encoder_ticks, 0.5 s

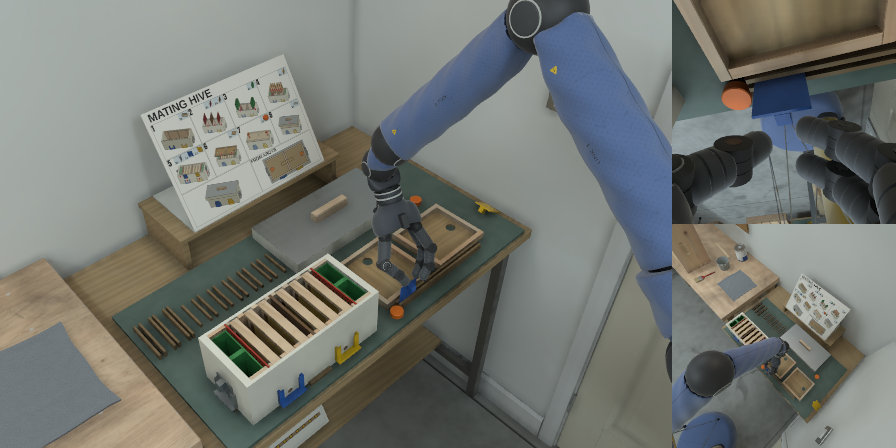R joints 0 130 -76 100 -15 60 -86, 170 -849 110, -5 49 -87, -100 3 7, 17, tips 0 -20 176, 15 18 178, -15 20 177. Torso joints 624. Base. Camera 818 -18 1189, -36 -65 -66, -87 49 -1
2045,3531,1184,3186,1882,2729,1070,17,0,-20,176,15,18,178,-15,20,177,624,0,0,2048

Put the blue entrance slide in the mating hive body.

2125,3620,1148,3355,1907,2404,1135,7,0,-16,175,15,16,177,-15,17,177,624,0,0,2048
